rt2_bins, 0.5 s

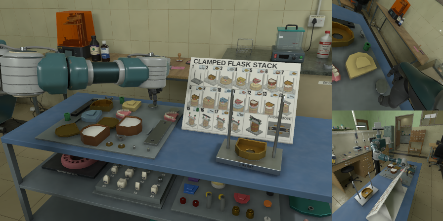R 697 -250 896, 0 0 -100, 83 56 0, 39, tips 15 10 124, 15 83 125, 6 44 74, -10 40 66, -21 39 60. Base. Camera -450 -696 1397, 86 29 -41, 31 -95 -2

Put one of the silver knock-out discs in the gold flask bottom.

0 128 127 128 128 128 128 151 128 128 128 128 128 128 128 128 128 128 128 128 128 128 128 128 128 128
